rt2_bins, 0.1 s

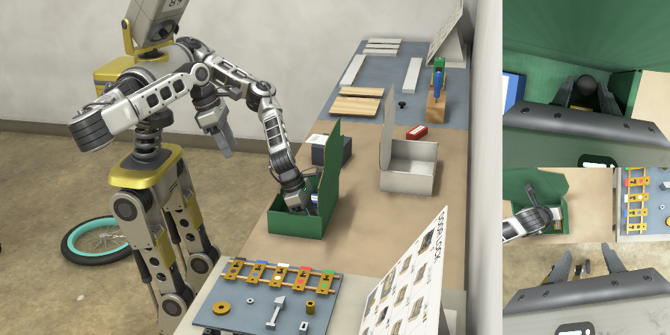R 366 -251 332, 34 6 -94, 18 -98 0, 55. L 538 -78 25, 41 0 -91, -1 -100 0, 45. Base. Camera 897 -1551 989, -31 84 -46, 95 31 -6

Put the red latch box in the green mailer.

0 128 128 128 128 128 128 127 126 128 142 128 128 128 150 128 128 128
